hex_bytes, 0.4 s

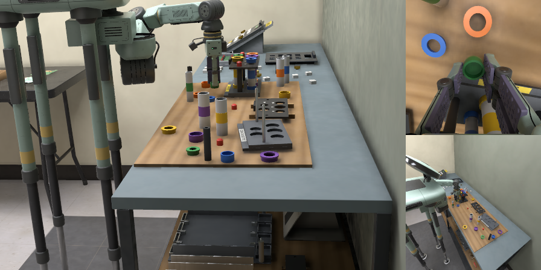R 22 432 1953, 0 100 0, -8 0 100, 29. Base. Camera 502, -1 31 95, 100 5 0

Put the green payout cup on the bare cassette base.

7623DD6237F67DF7FFFFF800800800
